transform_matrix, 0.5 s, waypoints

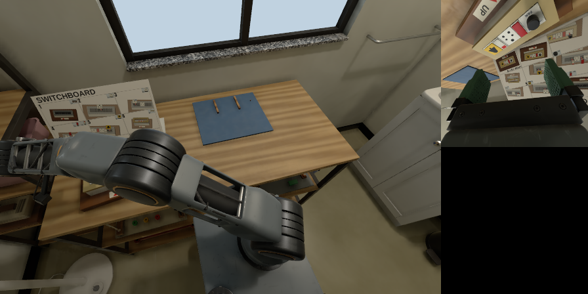R 395 482 207, 41 -17 -90, 39 92 0, 94. Base. Camera 9 148 713, 55 -15 -82, -26 -97 0
matrix: -0.825 0.390 0.410 0.395 0.349 0.921 -0.173 0.482 -0.445 0.000 -0.896 0.207; gripper: 0.094
base: 0.000 0.000 0.000

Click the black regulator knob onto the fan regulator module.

matrix: -0.825 0.392 0.407 0.394 0.349 0.920 -0.177 0.482 -0.444 -0.004 -0.896 0.209
